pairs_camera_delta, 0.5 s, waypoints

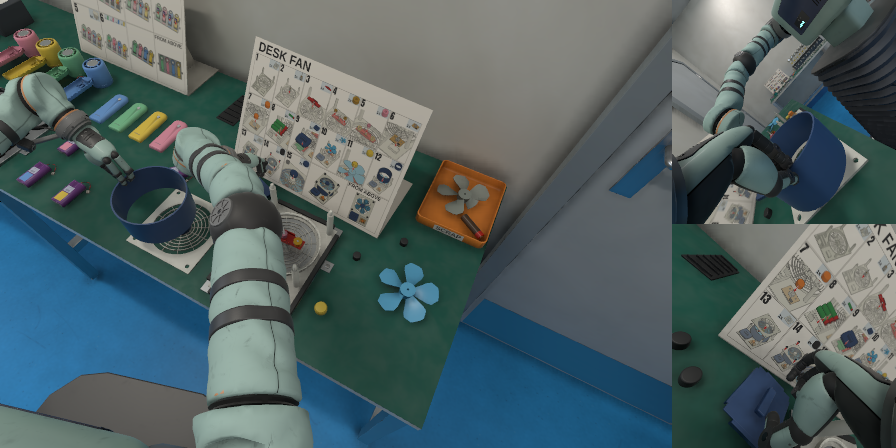R -201 -97 887, -4 55 83, 73 -55 40, 29, tips 13 11 91, 13 68 92, 6 36 63. L -440 -92 784, 21 64 74, -86 -24 45, 0, tips 13 -33 104, 18 -41 105, 4 -43 105. Base. Camera 738, 4 -54 -84

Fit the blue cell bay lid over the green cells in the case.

R: position x=+0 y=-2 z=+4 rotation rx=+0.5 ry=+0.0 rz=-0.1 grip=+1 thumb thumb_x=+0 thumb_y=+0 thumb_z=+0 index index_x=+0 index_y=+0 index_z=+0 middle middle_x=+0 middle_y=+0 middle_z=-1 | L: position x=+0 y=+0 z=+0 rotation rx=+0.1 ry=+0.3 rz=+0.0 thumb thumb_x=+7 thumb_y=-37 thumb_z=-24 index index_x=-4 index_y=+34 index_z=-27 middle middle_x=+1 middle_y=+18 middle_z=-13
